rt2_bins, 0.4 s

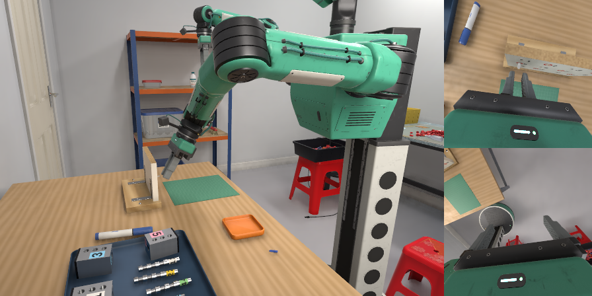R 443 -444 417, 0 0 -100, 0 -100 0, 110. L 615 41 91, 49 11 -87, 22 -98 0, 16. Base. Camera 588 904 406, -16 -95 -26, -99 17 1

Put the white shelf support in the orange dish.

0 128 128 128 128 128 128 0 139 131 128 128 128 128 217 128 128 128
